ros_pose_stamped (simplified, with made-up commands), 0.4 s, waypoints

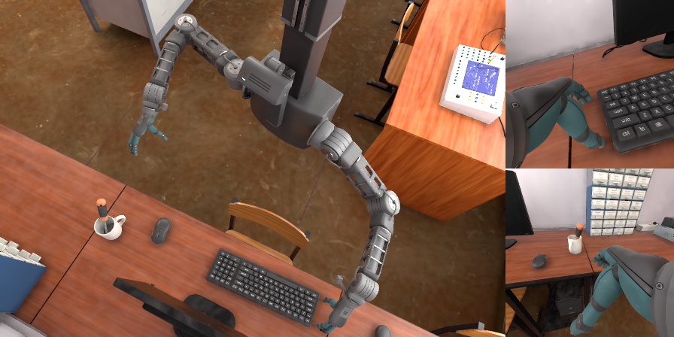R 476 -352 141, 21 49 -85, 97 -23 10, 96, tips 15 -22 117, 21 116 118, 4 116 120, -12 117 116. L 514 600 20, 17 -31 -94, -92 -38 -4, 78, tips 15 0 124, 23 -93 125, 7 -94 125, -10 -40 66. Camera 740 362 1388, -34 -24 -91, -64 76 4
right_pose: {position: {x: 0.4763, y: -0.3516, z: 0.1407}, orientation: {x: -0.746, y: -0.606, z: -0.245, w: 0.131}}
right_gripper: {position: 0.0960}
right_thumb: {thumb_x: 0.0146, thumb_y: -0.0222, thumb_z: 0.1174}
right_index: {index_x: 0.0209, index_y: 0.1161, index_z: 0.1181}
right_middle: {middle_x: 0.0037, middle_y: 0.1162, middle_z: 0.1197}
right_ring: {ring_x: -0.0123, ring_y: 0.1173, ring_z: 0.1155}
left_pose: {position: {x: 0.5137, y: 0.6002, z: 0.0200}, orientation: {x: 0.816, y: -0.550, z: 0.160, w: 0.081}}
left_gripper: {position: 0.0783}
left_thumb: {thumb_x: 0.0148, thumb_y: 0.0001, thumb_z: 0.1243}
left_index: {index_x: 0.0235, index_y: -0.0929, index_z: 0.1254}
left_middle: {middle_x: 0.0067, middle_y: -0.0936, middle_z: 0.1251}
left_ring: {ring_x: -0.0098, ring_y: -0.0403, ring_z: 0.0659}

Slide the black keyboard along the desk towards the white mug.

right_pose: {position: {x: 0.4764, y: -0.3517, z: 0.1410}, orientation: {x: -0.745, y: -0.606, z: -0.245, w: 0.131}}
right_thumb: {thumb_x: 0.0149, thumb_y: -0.0223, thumb_z: 0.1179}
right_index: {index_x: 0.0209, index_y: 0.1157, index_z: 0.1182}
right_middle: {middle_x: 0.0037, middle_y: 0.1164, middle_z: 0.1196}
right_ring: {ring_x: -0.0127, ring_y: 0.1167, ring_z: 0.1155}
left_pose: {position: {x: 0.5236, y: 0.5662, z: 0.0171}, orientation: {x: 0.813, y: -0.554, z: 0.160, w: 0.081}}
left_thumb: {thumb_x: 0.0149, thumb_y: 0.0005, thumb_z: 0.1242}
left_index: {index_x: 0.0243, index_y: -0.0936, index_z: 0.1251}
left_middle: {middle_x: 0.0067, middle_y: -0.0938, middle_z: 0.1252}
left_ring: {ring_x: -0.0099, ring_y: -0.0408, ring_z: 0.0656}
